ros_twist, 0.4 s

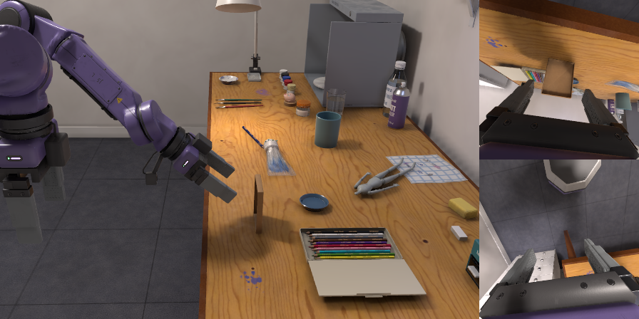R 440 -196 227, 0 0 -100, 0 100 0, 94. L 703 99 106, 77 0 -64, -1 100 0, 94. Camera 681 -756 591, 5 89 -45, 100 -4 2

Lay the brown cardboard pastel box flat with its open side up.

right_twist: {linear: {x: 0.000, y: 0.000, z: 0.000}, angular: {x: 0.00, y: 0.00, z: 0.00}}
right_gripper: {position: 0.094}
left_twist: {linear: {x: 0.076, y: -0.002, z: -0.064}, angular: {x: 0.00, y: 0.00, z: 0.00}}
left_gripper: {position: 0.094}
